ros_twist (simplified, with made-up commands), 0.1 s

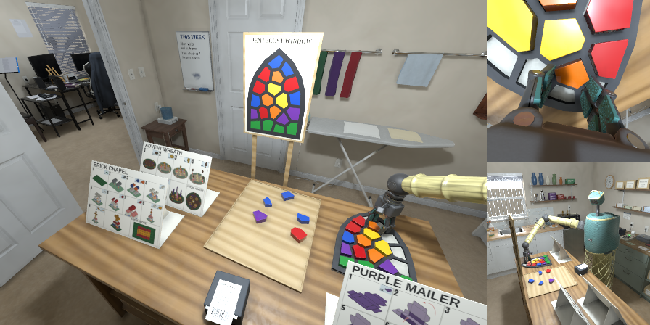R 736 -610 898, 0 0 -100, 97 25 0, 57. Base. Head 0 33. Camera 139 -1 1627, 83 0 -55, 0 -100 0

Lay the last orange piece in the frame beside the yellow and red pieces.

twist: {linear: {x: 0.000, y: 0.001, z: -0.005}, angular: {x: 0.00, y: 0.00, z: 0.00}}
gripper: {position: 0.067}
cmd_vel: {linear: {x: 0.000, y: 0.000}, angular: {z: 0.00}}
head: {pan: 0.00, tilt: 0.00}
